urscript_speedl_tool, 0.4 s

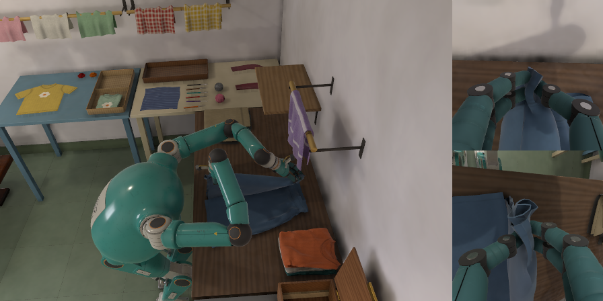R -111 1194 1162, -14 89 44, -9 -46 89, 0, tips 0 -10 145, 12 7 148, -12 8 147. L 278 1270 1218, 75 65 11, 8 9 -99, 1, tips 0 14 145, 12 -4 146, -12 -4 146. Base. Camera 2170, -3 67 74, 100 5 0

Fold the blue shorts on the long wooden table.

speedl(in_tool([0.000, 0.000, 0.000, 0.00, 0.00, 0.00]), a=5) # right
rq_move(255) # right
set_thumb([0.000, 0.000, 0.000]) # right
set_index([0.000, 0.000, 0.000]) # right
set_middle([0.000, 0.000, 0.000]) # right
speedl(in_tool([0.002, -0.001, -0.002, 0.00, 0.00, 0.00]), a=5) # left
rq_move(255) # left
set_thumb([0.000, 0.000, 0.000]) # left
set_index([0.000, 0.000, 0.000]) # left
set_middle([0.000, 0.000, 0.000]) # left
set_base([-0.001, 0.003, 0.001])
